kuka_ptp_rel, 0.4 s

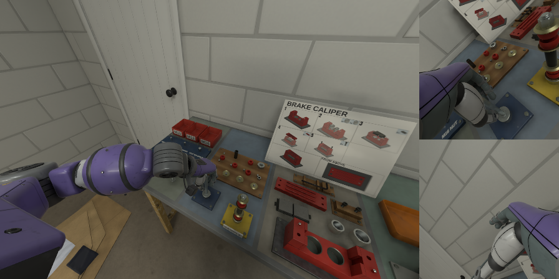R joints 39 50 21 129 -102 52 -103, 459 -226 468, 37 92 -9, 91 -35 21, 96, tips 15 -12 123, 21 106 124, 4 106 125, -13 107 122. L joints 58 58 -56 132 39 -68 41, 411 135 81, 0 0 -100, -90 44 0, 20, tips 15 -30 124, 24 -64 125, 6 -65 125, -10 -41 62. Torso joints 480. Base. Camera 142 28 522, 73 26 -63, 33 -94 0

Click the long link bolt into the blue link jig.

L: PTP_REL {A1 -0.23, A2 7.25, A3 4.17, A4 -5.90, A5 16.28, A6 11.97, A7 -8.04}
L: GRIP(19.8)
L: SET_ring({ring_x 0.0, ring_y 0.8, ring_z 0.9})
